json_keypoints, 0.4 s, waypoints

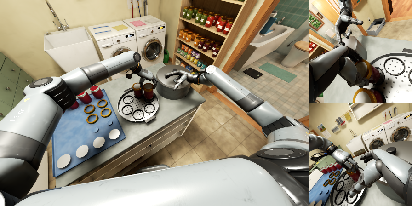R 588 -184 200, -16 89 -42, 98 18 0, 96, tips 17 -13 122, 29 106 123, 6 107 124, -13 40 67. L 631 -45 141, 0 0 -100, 2 100 0, 64, tips 16 -6 124, 27 -86 125, 6 -88 125, -14 -43 56. Camera 124 -11 643, 58 -9 -81, -15 -99 0
{"right": {"points": [607.8, -291.0, 250.0, 531.2, -194.3, 199.5, 645.3, -173.3, 199.9], "thumb": [16.8, -13.1, 121.7], "index": [29.1, 106.3, 123.4], "middle": [5.6, 107.1, 124.5], "ring": [-13.1, 40.0, 66.8]}, "left": {"points": [631.9, -45.1, 260.8, 632.3, -2.9, 140.8, 630.3, -86.8, 140.7], "thumb": [15.6, -6.5, 123.8], "index": [27.1, -85.7, 124.9], "middle": [5.6, -88.0, 124.7], "ring": [-13.6, -42.8, 56.4]}}

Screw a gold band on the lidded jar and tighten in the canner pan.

{"right": {"points": [607.0, -291.1, 250.3, 530.8, -194.1, 199.7, 645.0, -173.6, 200.1], "thumb": [17.3, -12.5, 122.0], "index": [29.6, 106.3, 122.9], "middle": [5.6, 107.0, 124.2], "ring": [-13.2, 40.0, 66.2]}, "left": {"points": [621.0, -45.5, 251.5, 625.4, -11.2, 131.5, 623.7, -80.6, 131.6], "thumb": [18.9, -38.4, 119.8], "index": [27.1, -71.8, 123.8], "middle": [4.6, -71.3, 121.7], "ring": [-13.3, -41.9, 56.3]}}
